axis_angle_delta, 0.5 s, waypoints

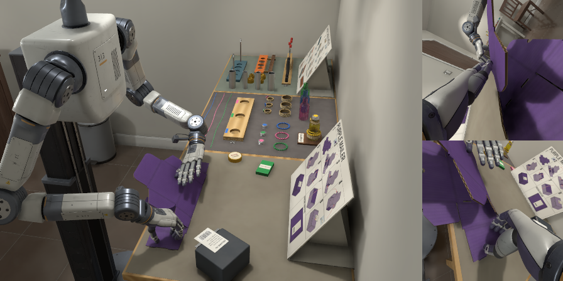R 315 -194 838, 0 0 -100, 71 70 0, 40, tips 15 20 125, 21 75 125, 4 75 125, -12 75 122, -27 77 109. L 356 72 856, 32 -40 -86, 20 92 -35, 30, tips 55 -104 75, 27 -144 97, 5 -154 102, -18 -145 98, -40 -122 85. Base. Camera 675 -1060 1765, -19 83 -53, 98 20 -3

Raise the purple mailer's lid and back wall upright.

right position: 0.0 0.0 -1.1; rotation: 0.69 -0.68 0.25 1.0; gripper: 2.5; thumb: 0.0 0.5 -0.1; index: 0.0 0.0 0.0; middle: 0.0 -0.1 0.0; ring: 0.0 0.0 0.0; little: 0.0 -0.1 0.0
left position: 0.1 1.0 -0.1; rotation: 0.19 -0.71 -0.68 0.2; gripper: 3.1; thumb: 0.3 0.1 0.0; index: 0.0 0.0 0.0; middle: 0.0 0.1 0.0; ring: 0.0 0.1 0.1; little: 0.0 0.0 0.0
base: 0.0 0.0 0.0
